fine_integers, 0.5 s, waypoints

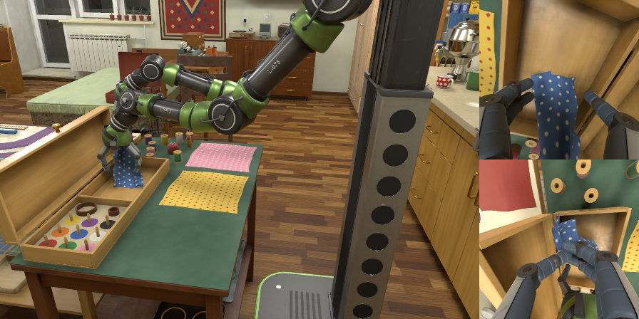R 734 -110 947, 24 6 -97, -97 2 -24, 0, tips 0 10 139, 12 12 144, -12 16 145. L 698 13 841, 0 -3 -100, 98 21 0, 77, tips 0 48 146, 12 -47 147, -12 -47 147. Base. Camera 178 1027 1371, 11 -90 -42, -99 -13 1
73377,-11035,94673,-20496,20750,-1825,0,0,1001,13881,1151,1238,14396,-1152,1641,14518,69815,1261,84076,19631,24249,-371,7738,0,4765,14576,1151,-4684,14663,-1152,-4682,14687,0,0,0

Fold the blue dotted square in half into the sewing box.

73372,-11036,94673,-20494,20752,-1828,0,0,2618,12667,1152,-412,13636,-1152,-409,13624,70325,821,82302,19194,24861,-453,7001,0,4415,14575,1152,-4432,14663,-1151,-4358,14679,3,-4,-2
